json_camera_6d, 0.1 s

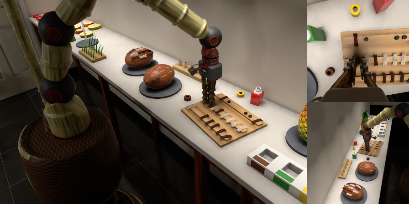R 239 -6 1082, 11 82 55, 43 46 -78, 11. Base. Camera 1510, -11 -83 -55
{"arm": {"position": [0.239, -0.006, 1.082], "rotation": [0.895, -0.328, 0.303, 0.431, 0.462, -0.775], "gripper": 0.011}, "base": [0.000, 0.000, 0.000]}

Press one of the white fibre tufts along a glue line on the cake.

{"arm": {"position": [0.238, -0.011, 1.078], "rotation": [0.895, -0.327, 0.303, 0.431, 0.462, -0.775], "gripper": 0.009}, "base": [0.000, 0.000, 0.000]}
